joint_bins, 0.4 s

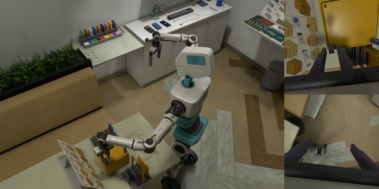R joints 125 40 -110 82 -65 98 -142, 501 -258 393, 0 0 -100, 0 -100 0, 128. L joints 112 93 -110 72 -92 92 -42, 328 677 213, 0 0 -100, -37 -93 0, 34. Torso joints 391. Base. Camera -399 1376 1906, 37 -59 -72, -84 -55 2

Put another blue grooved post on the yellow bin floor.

128 128 128 128 128 128 128 255 132 118 148 161 126 142 183 68 128 128 128 128
